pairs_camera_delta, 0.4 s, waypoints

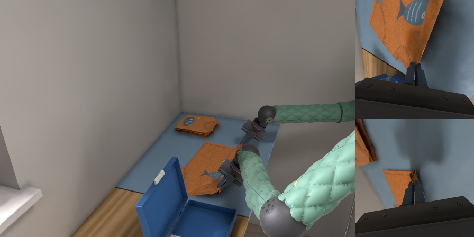R 331 124 1834, -44 68 58, 81 59 -7, 4. L 182 285 1531, -44 68 58, 80 59 -8, 4. Base. Camera 1008, -5 -89 -45

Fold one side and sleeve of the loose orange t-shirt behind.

R: position x=+1 y=+1 z=+0 rotation rx=+0.0 ry=+0.0 rz=-0.1 grip=+2 | L: position x=+1 y=-1 z=+0 rotation rx=+0.0 ry=+0.1 rz=-0.2 grip=+1 | base forward=+0 left=+0 turn_left=+0.0
